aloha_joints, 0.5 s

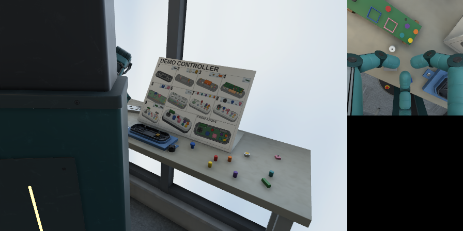R joints 14 -5 120 34 -86 116, 413 -29 55, 18 -9 -98, -62 -79 -4, 20, tips 0 -18 137, 16 9 137, -16 9 136. Torso joints 660. Base. Camera -400 -141 376, 91 -15 -38, -14 -99 6
[0.253, -0.092, 2.094, 0.591, -1.503, 2.025, 0.14, 0.000, -0.018, 0.137, 0.016, 0.009, 0.137, -0.016, 0.009, 0.136, 0.660, 0.000, 0.000, 0.000]

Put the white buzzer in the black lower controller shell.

[0.125, -0.012, 1.944, 0.332, -1.311, 2.645, 0.14, 0.000, -0.018, 0.137, 0.016, 0.009, 0.137, -0.016, 0.010, 0.137, 0.660, 0.000, 0.000, 0.000]
